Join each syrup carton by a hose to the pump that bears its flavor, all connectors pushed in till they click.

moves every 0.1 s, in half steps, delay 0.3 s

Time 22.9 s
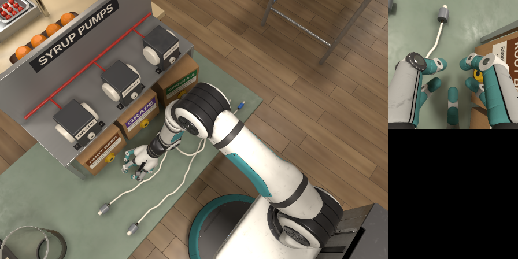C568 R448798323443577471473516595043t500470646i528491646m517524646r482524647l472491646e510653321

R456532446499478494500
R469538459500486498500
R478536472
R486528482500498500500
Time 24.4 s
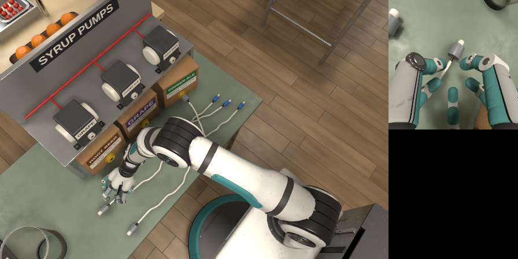C568 R432811304458580458451519585043t500470646i528491646m517524646r482524647l472491646e499669310

R497508495
R491518487
R484528481
R481536477500500502500
R478540474
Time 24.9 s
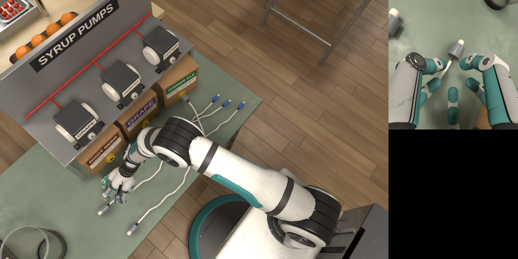C568 R431812303458580458451519585043t500470646i528491646m517524646r482524647l472491646e498671309

R481538475
R484532481
R487526484
R492518489
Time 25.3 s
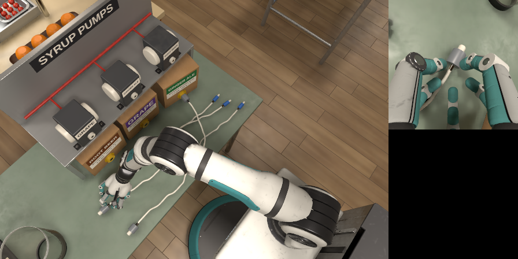C568 R427820298457580458450519585043t500470646i528491646m517524646r482524647l472491646e496680305

R494512493t500501500r501499500l501500500
R499512496t500505501i496501501m498497501r502497501l503501501
R502516498t500508500i493503500m496494500r503495501l505502501
R504518497t500510500i500501500m494492500l506503501
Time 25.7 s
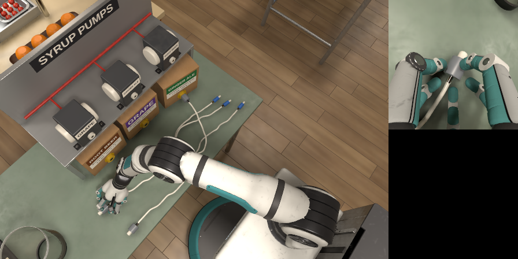C568 R424825295457580458451518585042t500470646i528491646m517524646r484522646l474491646e495685303

R505522497t500501500m497496500r501497501l502502501
R505522497t500499499i497501498m497496500r501497501l502502501
Rt500504498i490503497m498498498r498500500l498501500
Rt500509497i484505495m495494496r500498499l501503499
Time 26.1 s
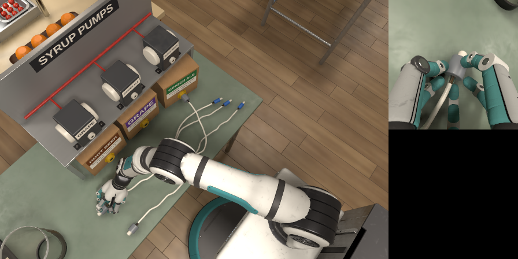C568 R423826295456579457450518585027t500477647i533489648m513518647r490516645l482493645e495688303

Rr499498499
hold
R506512499i483505495
R506506499t500507497i482505495m496492496r501498499l502501499
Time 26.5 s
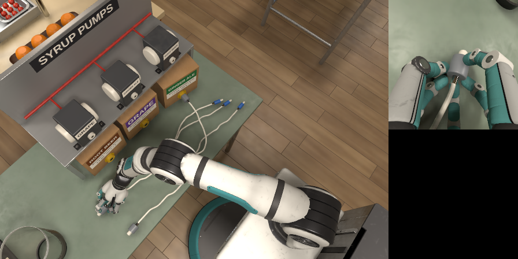C568 R423827295456579457450518585023t500478647i536488648m512518646r492513644l486494643e495688303

R506496499t500508496i481506494m495491495r502498498l503501498
R506484499
R506476499
R506478499t500507497i489502497m498490496r500500501l499500501
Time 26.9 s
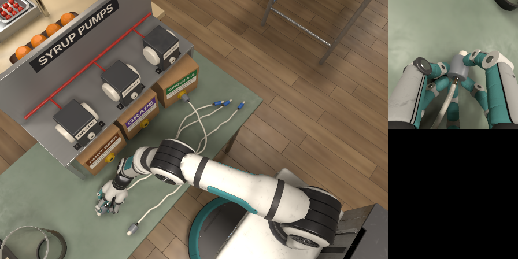C568 R423827295456579457450519585022t500479647i535489648m511518646r492511643l487496643e495687303

Rt500505498i491501498m500491497r499502502l498499502
Rr499501501
Rl499500501
Ri492501497l500501499
